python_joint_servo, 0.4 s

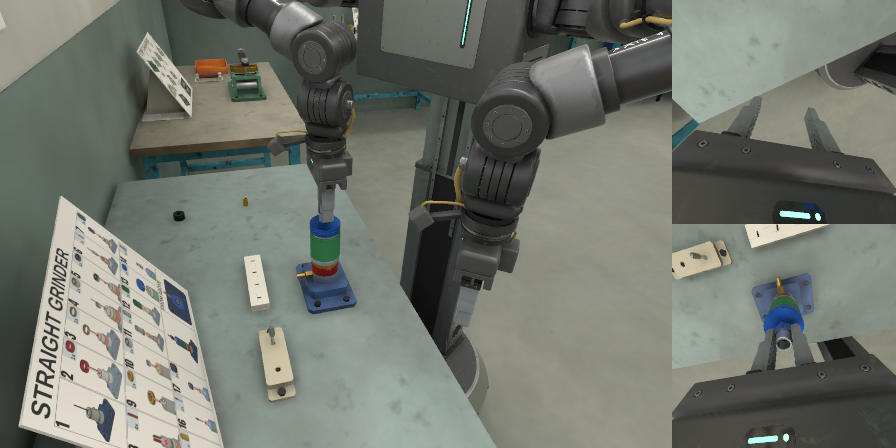R joints 94 -2 -111 109 -68 -3 50, 399 -6 188, 0 0 -100, -52 -85 0, 22. L joints 100 43 -125 123 -62 -8 -84, 420 302 181, 0 0 -100, -94 -35 0, 62. Torso joints 858. Base. Camera 879 464 607, -61 -56 -55, -69 73 2
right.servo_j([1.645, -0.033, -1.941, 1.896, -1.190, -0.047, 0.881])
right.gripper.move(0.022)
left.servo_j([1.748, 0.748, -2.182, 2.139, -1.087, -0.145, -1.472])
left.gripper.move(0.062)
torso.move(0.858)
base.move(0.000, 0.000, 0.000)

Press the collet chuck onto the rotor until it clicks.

right.servo_j([1.643, -0.032, -1.942, 1.894, -1.189, -0.048, 0.879])
right.gripper.move(0.032)
left.servo_j([1.746, 0.746, -2.182, 2.137, -1.086, -0.145, -1.473])
